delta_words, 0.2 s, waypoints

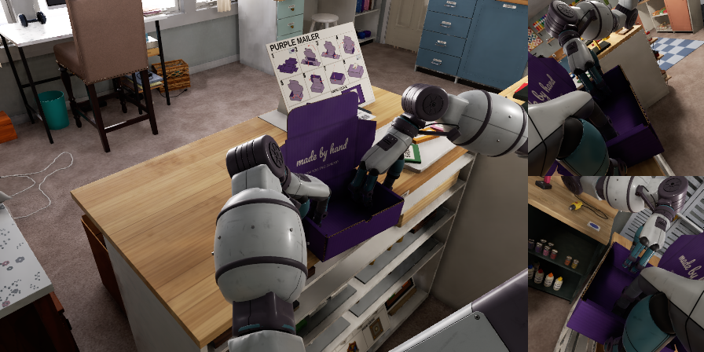R 269 613 798, -4 100 -2, -88 -5 -48, 27, tips 21 35 153, 30 81 155, 6 83 154. L 96 612 683, 3 100 4, -77 5 -63, 5, tips 20 -38 153, 29 -62 152, 6 -65 153. Base. Camera 652, 0 57 82, 100 0 0

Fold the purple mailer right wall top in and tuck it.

R right 1 down 1 tipaway 0 close 20t502520495i500490497m500494498 L right 0 tipaway 0 close 5t503486496i500510495m500503499 B500500500
